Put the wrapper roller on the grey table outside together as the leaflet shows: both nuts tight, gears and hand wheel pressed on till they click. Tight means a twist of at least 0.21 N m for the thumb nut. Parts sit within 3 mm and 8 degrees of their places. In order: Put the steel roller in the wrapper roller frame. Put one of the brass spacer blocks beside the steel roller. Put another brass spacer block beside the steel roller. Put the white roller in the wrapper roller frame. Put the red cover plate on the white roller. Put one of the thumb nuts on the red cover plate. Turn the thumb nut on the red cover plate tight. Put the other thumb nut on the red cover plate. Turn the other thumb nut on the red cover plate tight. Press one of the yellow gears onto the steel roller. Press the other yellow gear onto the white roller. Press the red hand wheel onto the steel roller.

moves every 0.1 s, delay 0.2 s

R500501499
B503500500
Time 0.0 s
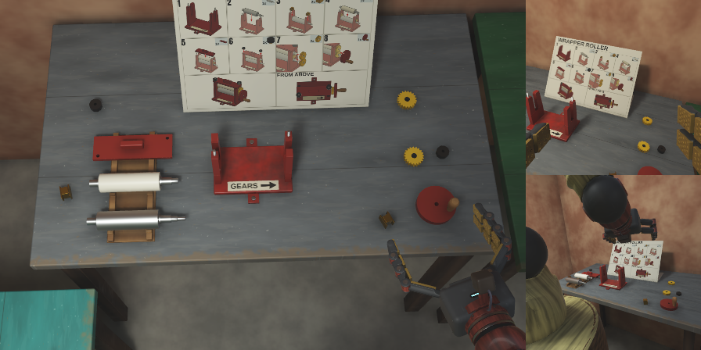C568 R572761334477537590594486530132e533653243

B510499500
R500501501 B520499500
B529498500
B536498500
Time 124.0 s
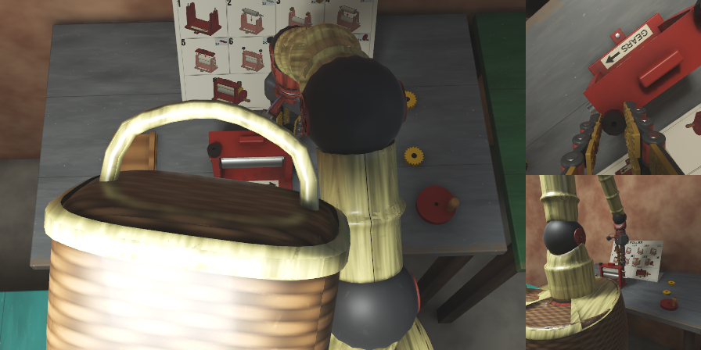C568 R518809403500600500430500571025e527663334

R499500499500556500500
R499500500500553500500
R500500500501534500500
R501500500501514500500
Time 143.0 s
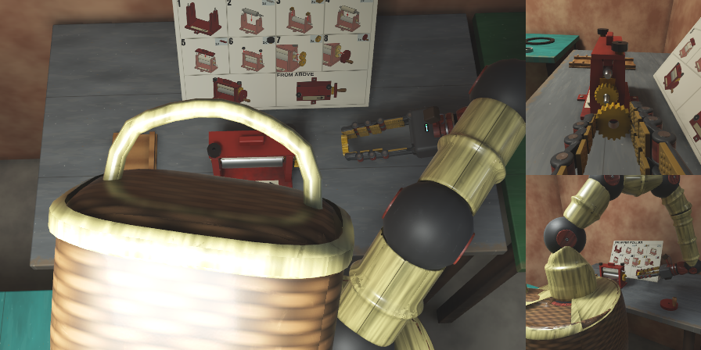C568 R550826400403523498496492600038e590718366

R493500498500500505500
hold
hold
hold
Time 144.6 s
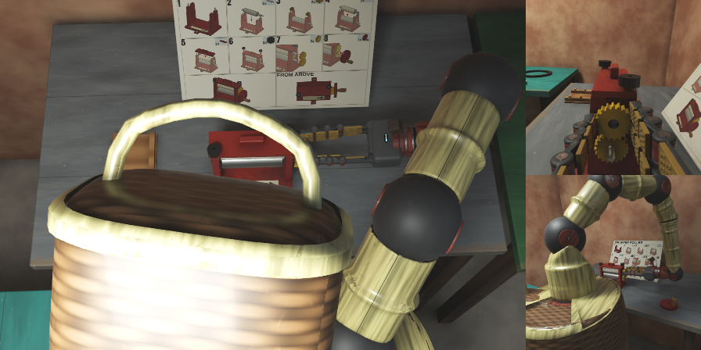C568 R529823398401510499498491600038e581718370

R496501499
R492501499
R490501499
R492501499
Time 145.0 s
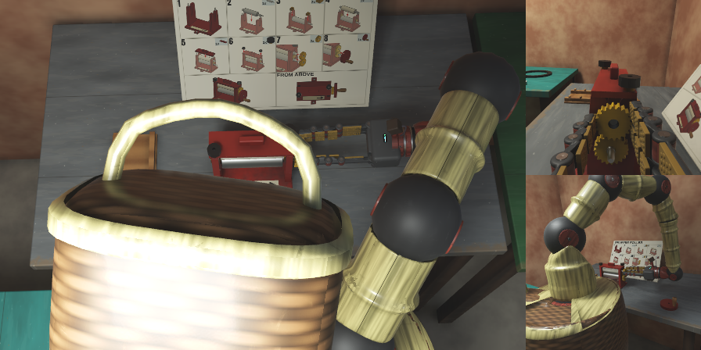C568 R528823398401510499498491600038e580718371

hold
R496500499
R500501499
R504501499
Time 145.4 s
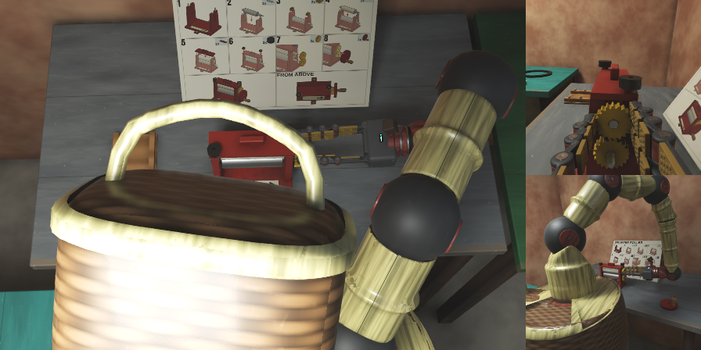C568 R527823398401511498497491600038e580717371

hold
R503500499
hold
hold
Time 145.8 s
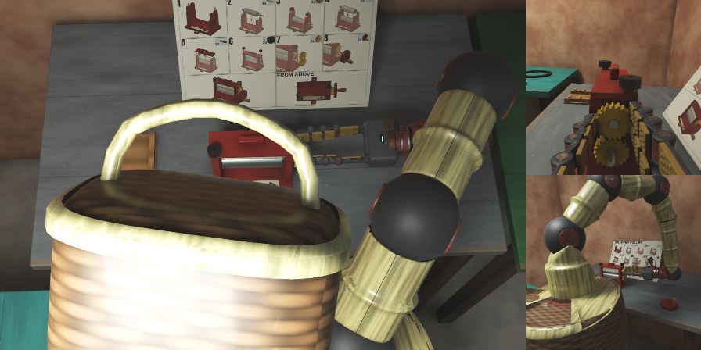C568 R528823398401510499498491600038e580718371

R500501499500500500514
R498501499
hold
R498500499
R498500499
hold
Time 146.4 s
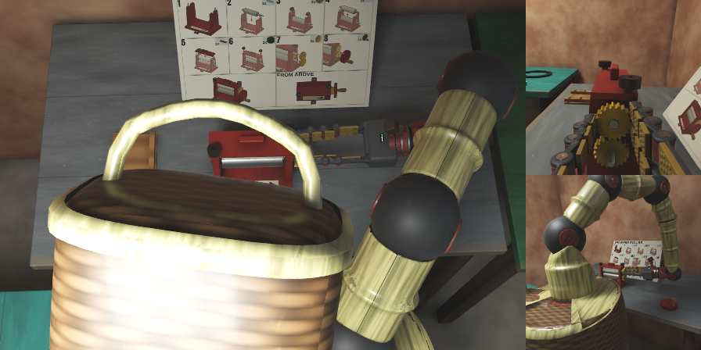C568 R527824398401510498498491600041e580718371

hold
hold
R508500499
R518500499500500499540
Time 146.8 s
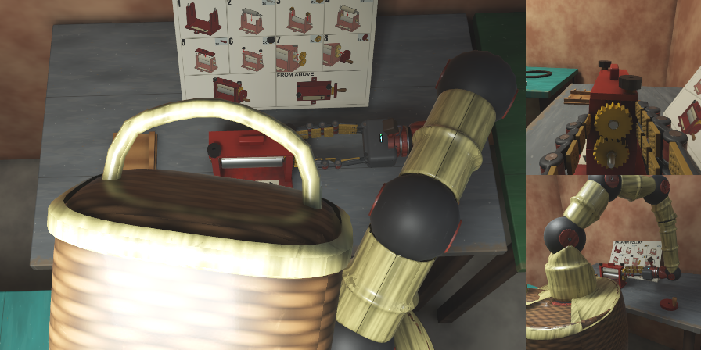C568 R527823398401510499498491600052e580718371

R528501499498500493540
R532501498496500487540
R532500496495501483540
R530499494495501481540
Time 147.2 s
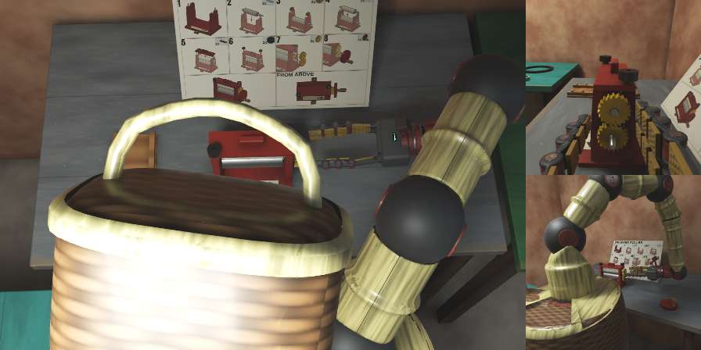C568 R536824398401517499497493600052e584716369

R528499492495501480540
R527498491495501480500
R527498490495502480500
R527498489495502480500
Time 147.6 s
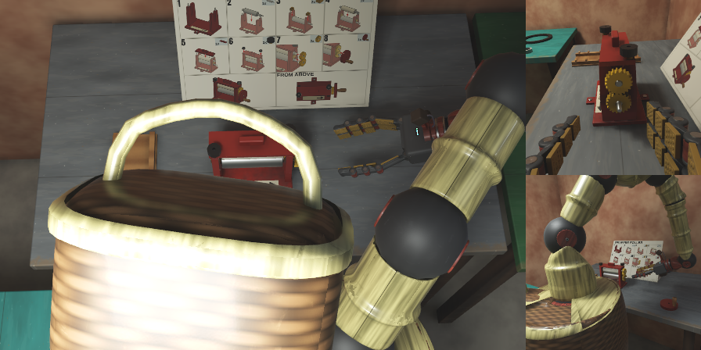C568 R550823395411545499500503600086e585699358

R527499489495502480500
R527498489495503480500
R527498489495503480500
R527498488496503480500
